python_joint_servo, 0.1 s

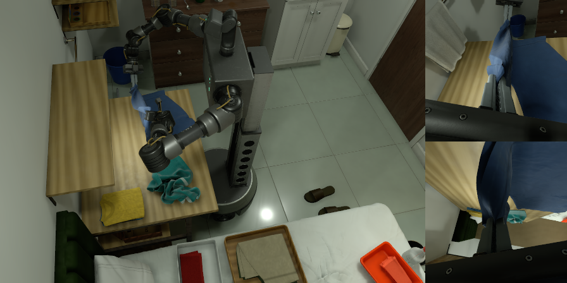R joints 67 54 -95 75 -41 43 2, 522 -307 920, 0 81 -59, -90 -26 -35, 4. L joints 86 33 -121 133 -3 -42 55, 433 16 1036, 40 -71 -57, -89 -15 -44, 4. Torso joints 836. Base. Camera 329 1163 2429, -12 -55 -82, -99 14 5
right.servo_j([1.169, 0.943, -1.662, 1.314, -0.719, 0.746, 0.037])
right.gripper.move(0.004)
left.servo_j([1.509, 0.570, -2.117, 2.320, -0.045, -0.735, 0.965])
left.gripper.move(0.004)
torso.move(0.836)
base.move(0.000, 0.000, 0.000)

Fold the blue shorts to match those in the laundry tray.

right.servo_j([1.184, 0.966, -1.713, 1.348, -0.714, 0.763, -0.110])
right.gripper.move(0.002)
left.servo_j([1.467, 0.550, -2.112, 2.369, -0.055, -0.764, 0.833])
left.gripper.move(0.001)
